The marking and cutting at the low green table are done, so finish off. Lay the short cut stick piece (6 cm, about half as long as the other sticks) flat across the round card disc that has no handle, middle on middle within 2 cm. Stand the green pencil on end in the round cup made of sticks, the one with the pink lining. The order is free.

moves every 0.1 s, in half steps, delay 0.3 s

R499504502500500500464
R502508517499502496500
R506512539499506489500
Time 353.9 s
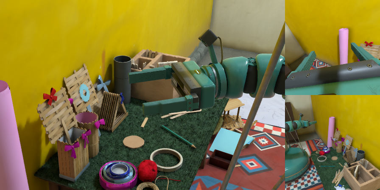C529 R498583404403507477477500597110e612582396

R509518565499508481500
R512524584499510475500
R513528595500514471500
R514532599500514469500e503438571
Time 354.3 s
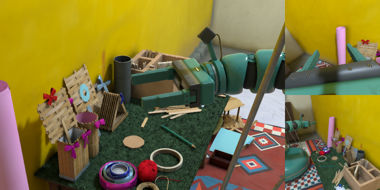C529 R499584408403511479479501598085e612580399

R516530602498514468500e492454560
R517528606498516468500e484468552
R519530605499516466500e475480545
R519530607500516469500e472476550
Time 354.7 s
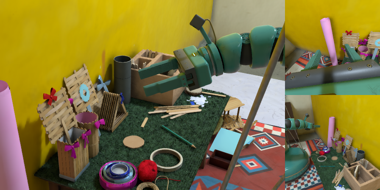C529 R502590430406533488489505599074e613569414

R520532603500514469500e469474554
R518528600499514466500e462472556
R520530603499514466500
R520528603501514467500
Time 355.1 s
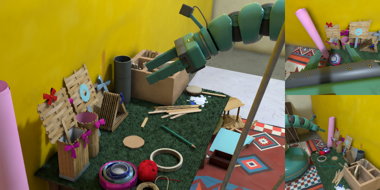C529 R505596452416554498502507600074e608565424

R518528600501514467500e446468552
R518526600500514469500e437474549
R521528597498514468500e433468548
R518524594500514469500
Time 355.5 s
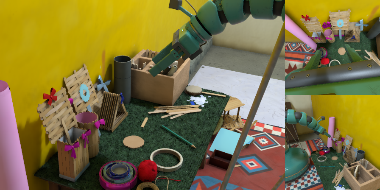C529 R510602474431573505513506599074e599559436

R515522581501512473500
R513518566502510478500
R509512542500506484500
R506508516
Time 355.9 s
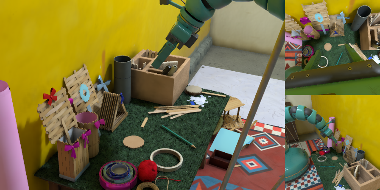C529 R513607495450586510524503597074e584554446

hold
hold
hold
hold
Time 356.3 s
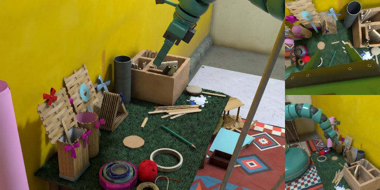C529 R515608503458590511528501596074e574550450

R499504502
hold
R499504502
hold
hold
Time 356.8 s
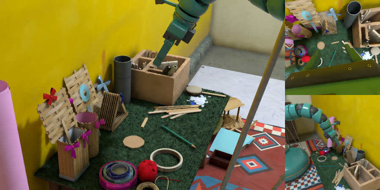C529 R515608503458590512528500596074e574550450

R502504501
R502508501
R502516501e504510501
R499528502e502526501
R499540502e502536501
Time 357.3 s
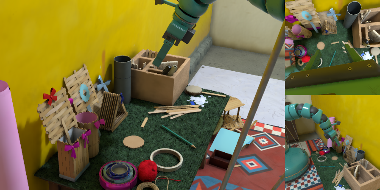C529 R515609503458590512528500596074e574550450

R500548500e502542501
R502558501e501546498
R501560502e501548498
R499552502e500544500
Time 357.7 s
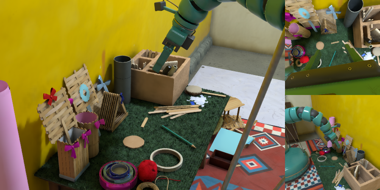C529 R515614503458590512528500596074e574556450

R500548500e502542499
R500546500e502540501
R502548501e502540501
R502548501e502542501
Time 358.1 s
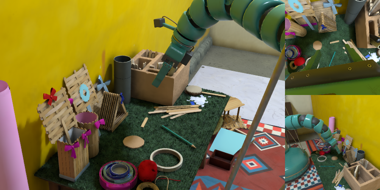C529 R515625503458590512528500596074e574566450

R500548500e502542501
R501548502e502542501
R501548502e502542501
R500546500e502540501
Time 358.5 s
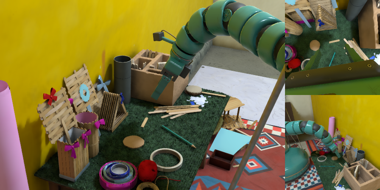C529 R515636503458590512528500596074e574576450

R500538500e504536501
R500526500
R501514502e504510501
Re502502501
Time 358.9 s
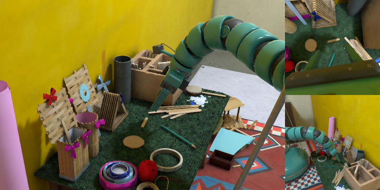C529 R515646503458590512528500596074e574586450

hold
hold
hold
R484518506
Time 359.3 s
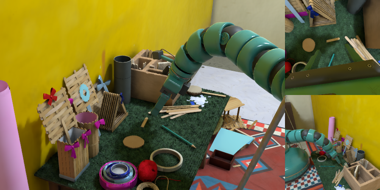C529 R515649503458590512528500596074e574590450

R469532514
R460546516500498500500
R458552518
R465548513
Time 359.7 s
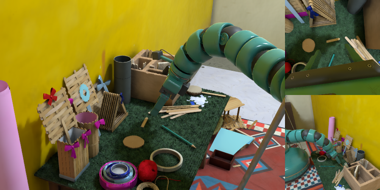C529 R514650503458590512528500596074e572590450

R481542507
R495530505
R501520502
hold
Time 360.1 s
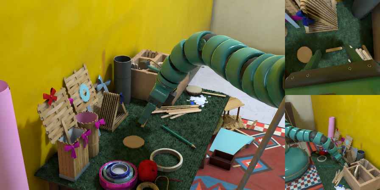C529 R505659506458590511527501596074e558591451

hold
hold
R499504502500500500460
R499504502500500500460
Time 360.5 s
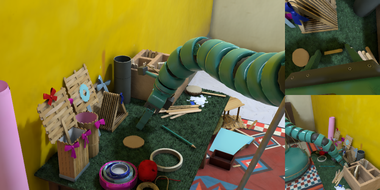C529 R505663507458590512527500596074e556592451

R500502500500500500460
hold
R500502500500500500460
R500506500500500500460
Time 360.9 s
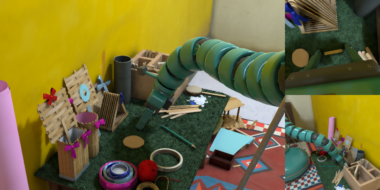C529 R504663507458590512527500596074e555592451

R499504502500500500466
hold
hold
hold
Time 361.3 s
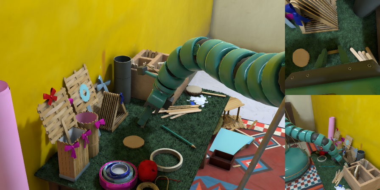C529 R504663507458590512527500596034e556592451

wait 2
R502502501500500500540
R502502501500500500540
R499502502499500502540
R499502502499500502540
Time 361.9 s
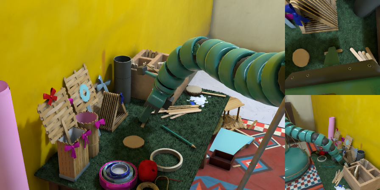C529 R504663507458590512527500596000e555592451

R500502500500500500540
R500502500500500500540
R499502502500500500529
R501502502
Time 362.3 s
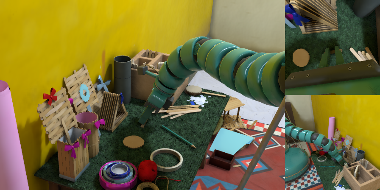C529 R504663507458590512527500596027e556592451

hold
hold
hold
R500508500
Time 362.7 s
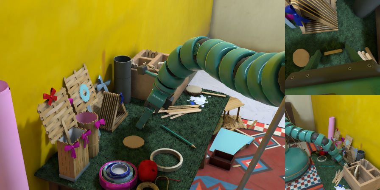C529 R504663507458590512527500596074e556592451

R500514500
hold
hold
R499506502500500500460
R499506502500500500460
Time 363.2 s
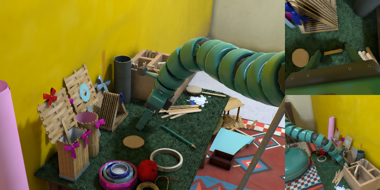C529 R504664507458590512527500596074e555592451

R499504502500500500460
hold
R500504500500500500460
R500504500500500500490
R500504500500500500490
R500504500500500500490
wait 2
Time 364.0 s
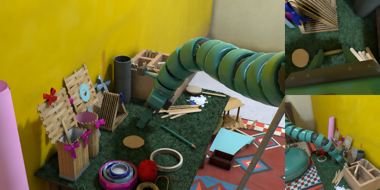C529 R504664507458590512527500596057e555592451

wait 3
R499482496500506500500
R497458489500514500500
R493454473500524500500
R484460458499530502500
R480480443500534500500
R479500434498536499500
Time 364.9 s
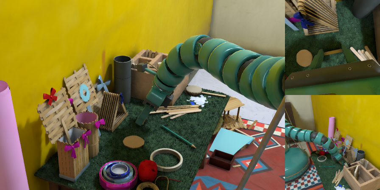C529 R504659505459590515532499595057e558592449

R477512432498536501500
R480516436499532502500
R485514450499526502500
R488512459498520501500
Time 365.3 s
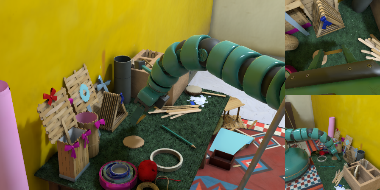C529 R500653494464590524555499584057e565592441

R493506479498512499500
Re498536493
hold
hold
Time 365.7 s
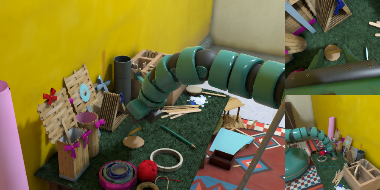C529 R497656482468590531570500571057e566593436

R499500502
R501506498
R500520500
R500534500
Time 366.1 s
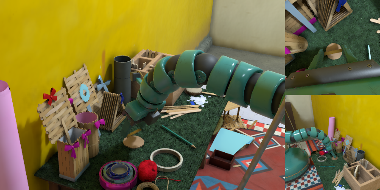C529 R496656481469590531571500570057e565598435

R499536498500502500500
R501530498
R501518502
hold
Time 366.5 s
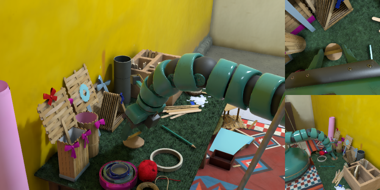C529 R497658481469590531571500570057e565599434

hold
hold
R500504500500500500513
hold
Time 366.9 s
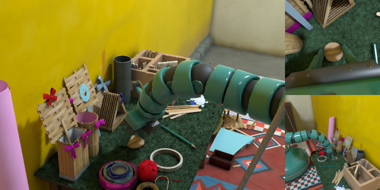C529 R497663481470590531572500569057e564601433

hold
hold
hold
hold
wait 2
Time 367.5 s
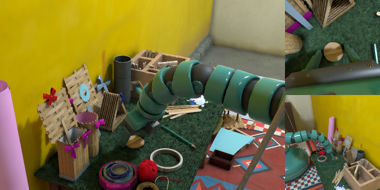C529 R497663481470590531572500569070e564601433

R499480502
R504454501
R521436499
R542436497
R569456496500504500500
R591484492498504499500e590484504
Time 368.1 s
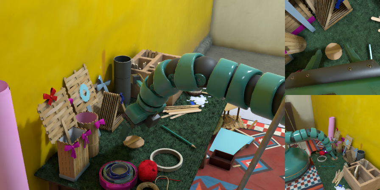C529 R497656481470590532572500569070e565599434

R602506491496504499500e591510492
R602514491496504499500e584528479
R595512495498504499500e579520476
R588510495498504499500e574504479
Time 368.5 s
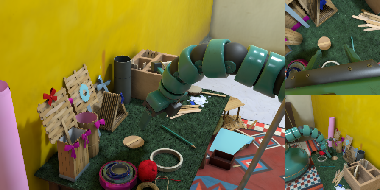C529 R510647480470590533573499568070e580593437

R578512496498504499500e565496482
R560510494498504499500e546504482
R534508497498502499500e524506488
Re507502498
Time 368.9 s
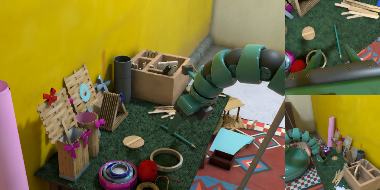C529 R531649478472590533575500566070e598597432

hold
R502504501
R502506501500500500460
R498520506498500499460
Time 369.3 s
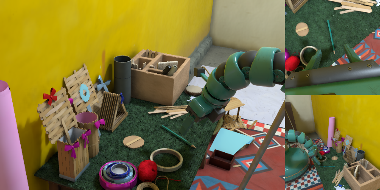C529 R539650478472590533576500564070e605598429

R494538509498500499460
R494552509500500500464
R492554506500500500500
R495546505
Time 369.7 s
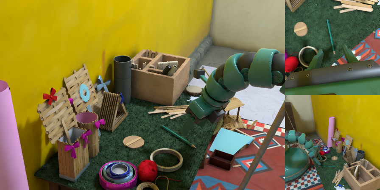C529 R539652478473591532577500564049e604599429

R497532503
R498518501
hold
hold
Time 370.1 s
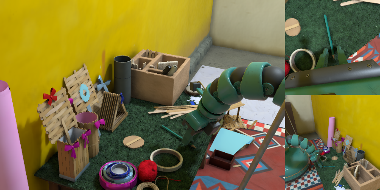C529 R538662479473591531577500564024e602603429

R502504501
hold
hold
R500504500500500500476
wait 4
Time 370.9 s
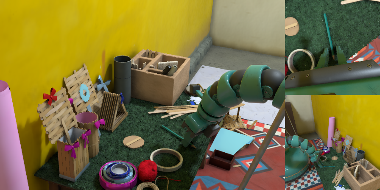C529 R538664479473591532577500564024e601604428

hold
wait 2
R493486496496506501500
R486466490490512506500
R473454484483524510500
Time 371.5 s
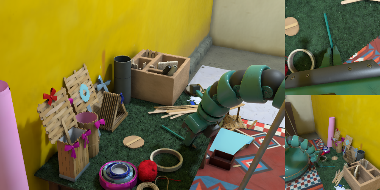C529 R538664479473591532577500564007e601604428

R463448477474534513500e465494513
R456442478471538517500
R454438479468540518500e464480527
R451436481468540518500e469466537
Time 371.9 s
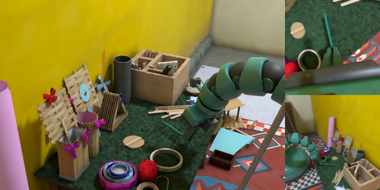C529 R536658478473592529581505559007e599602430

R449440480469540516500e473460538
R448440484469542516500e474456541
R447442483468542518500e477456537
R444444485468540518500e478458533
